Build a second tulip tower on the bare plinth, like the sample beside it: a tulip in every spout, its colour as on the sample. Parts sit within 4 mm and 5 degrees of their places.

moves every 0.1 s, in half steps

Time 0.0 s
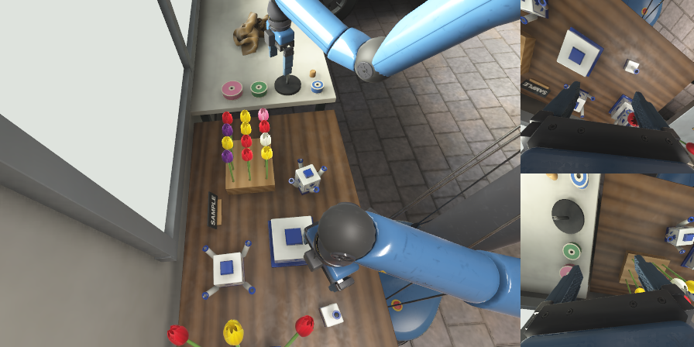C561 R505649435500600500541500409094e559604377 L520649274500600500540500408094e595608253

hold
R496500487499496502500 L490490495499502502500
R488502466499490504500 L473476485495506510500
R477506442498482507500 L452460472490508517500
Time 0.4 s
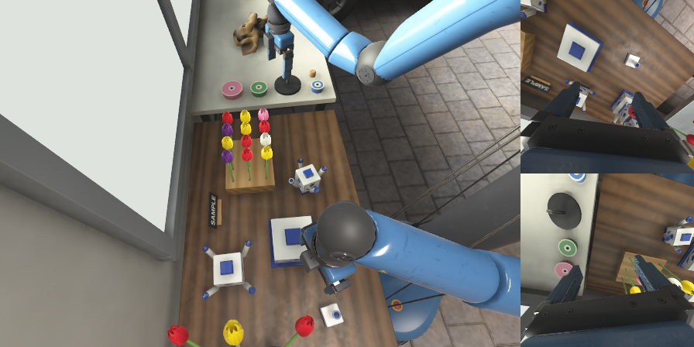C561 R504649430498600499546501411094e559605375 L516645271495600497538499407094e594608253

R468508420497476511500 L437446462488512522500
R465508406495472512500 L427438457488514524500
R464506404493468512500 L424438453488512524500
R466504404493468510500 L421442450487512527500
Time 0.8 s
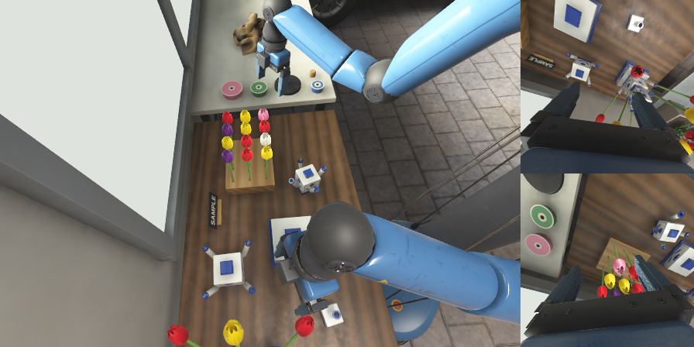C561 R496651410489599494564502423094e562610365 L500632261477597489529497404094e588604252

R466504404493468510500 L419448449489512528500
R465504402493468510500 L415454450492512529500
R465504402492468509500 L410462449492512529500
R468502403494468508500 L405476452494510531500
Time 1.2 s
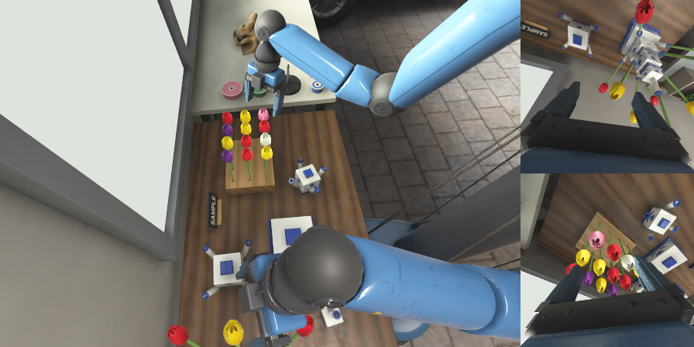C561 R489651388485598486581504441094e564613358 L481623250456588486521495402094e582600249

R468502405493468506500 L402492455499510532500
R472502418493474506500 L401506460503510532500
R477502436493480506500 L403514466504508530500
R486502460497486503500 L418516474505508526500
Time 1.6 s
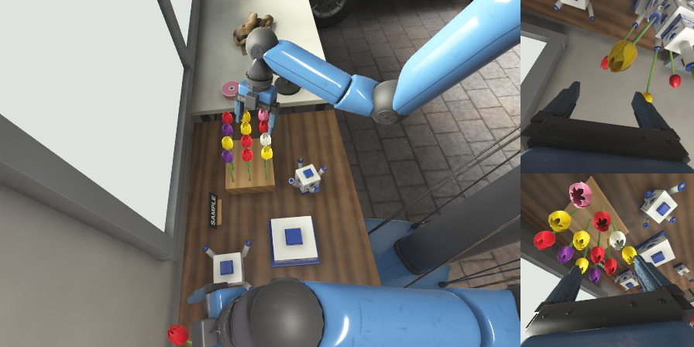C561 R483652372485597479590505457094e564614353 L460624241437577491515501401094e576596244

R496500485 L436514481504508520500
L462510490503504512500
L485504498502502506500
hold
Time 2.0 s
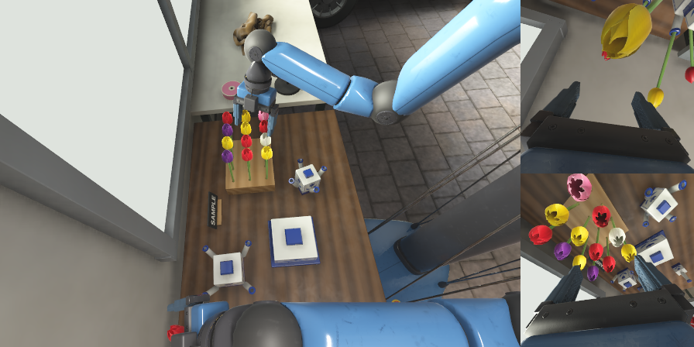C561 R483652371485597479591505458094e564614352 L452626239431572494512503401094e573593242

hold
hold
B498498499
B493492496
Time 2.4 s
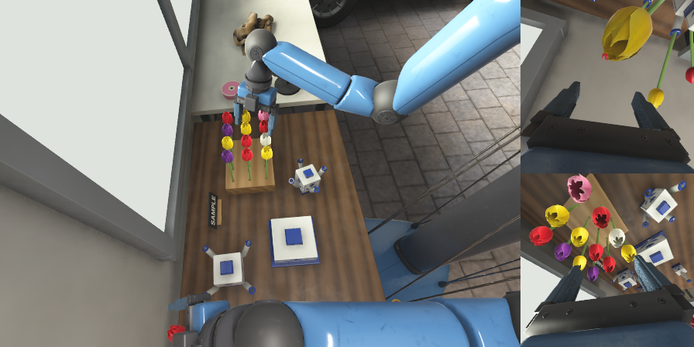C561 R483652371485597479591505458094e564614353 L452626240431572494511503401094e573593243

B486484492
R502500508498500501500 B480478489
B475473486
B473470484
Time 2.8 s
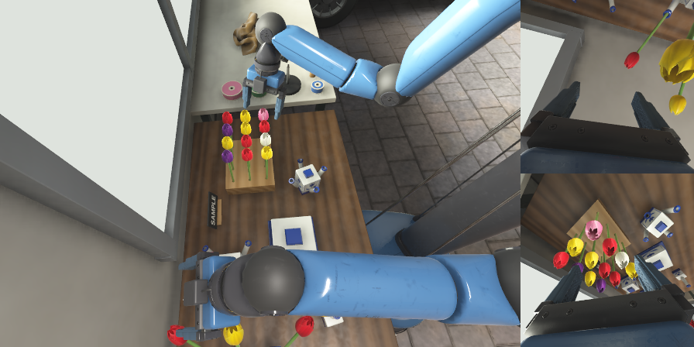C561 R490652390484597480589505455094e569613366 L455626260431572497508503400094e575593256

B472469484
B474471486
B477475488
B483481490
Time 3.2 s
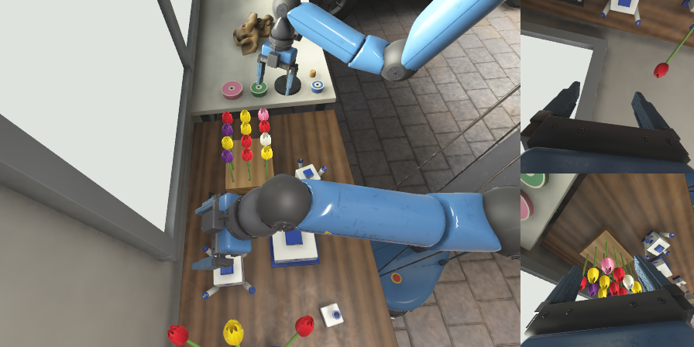C561 R500652413483596480587505451094e578613386 L459626284430572499504503400094e578593275

B489488493
hold
hold
hold
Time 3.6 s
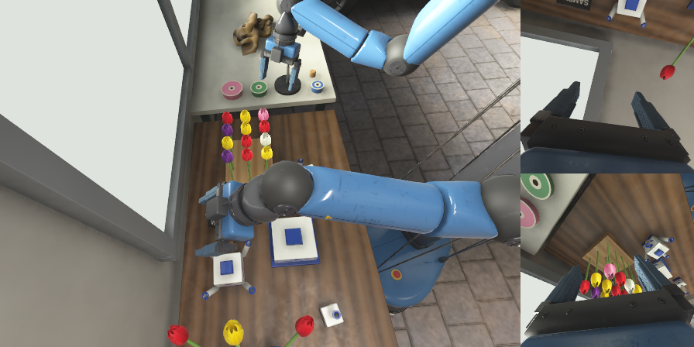C561 R502652416483596480587505450094e580613390 L459626288430572500503503400094e579593280

hold
hold
hold
hold
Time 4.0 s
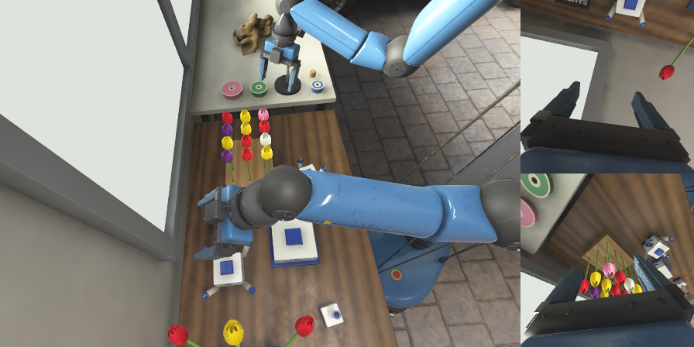C561 R501652416483597480587505450094e580613390 L459626287430572500503503400094e579593279

hold
hold
hold
hold
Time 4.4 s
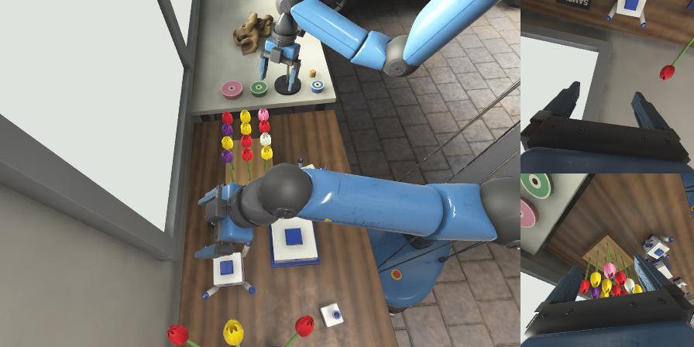C561 R501652416483597480587505450094e580613390 L459626287430572500503503400094e579593280

R500504500 L500504500
R501514502e500514500 L501512502e500514500
R503526501e500528500 L501524502e500528500
R502534499e500538500 L503536501e500538500
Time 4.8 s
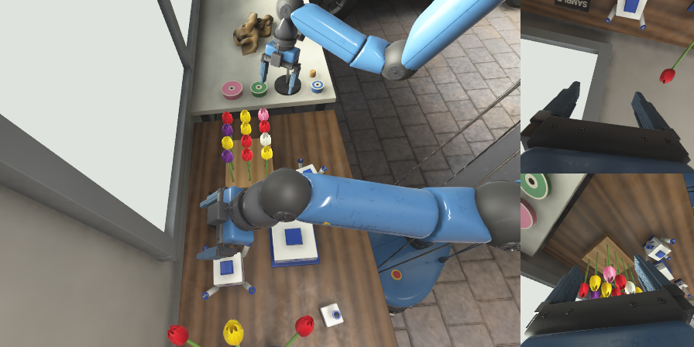C561 R502656416483597480587505450094e580617390 L459630287430572500503503400094e579596279

R500542500e500540500 L500544500e500540500
R500552500e502542499 L499552498e500542500
R500548500e502542499 L499546498e500542500
R500542500e500542500 L502542499e500542500
